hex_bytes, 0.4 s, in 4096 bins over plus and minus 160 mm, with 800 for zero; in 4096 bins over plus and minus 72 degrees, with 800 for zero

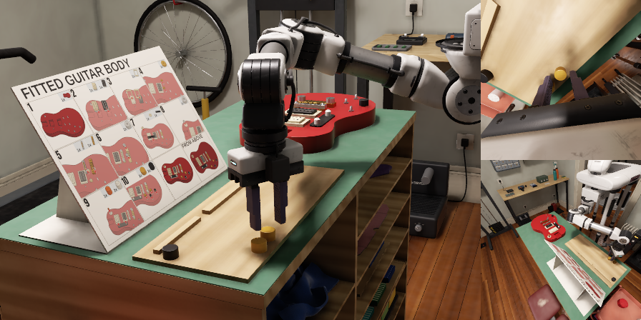R 25 412 905, 0 100 0, 88 0 48, 35. Base. Camera 1335, -2 32 95, 100 5 0

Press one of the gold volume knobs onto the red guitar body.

7FC7F98DD800800800AEB800800800
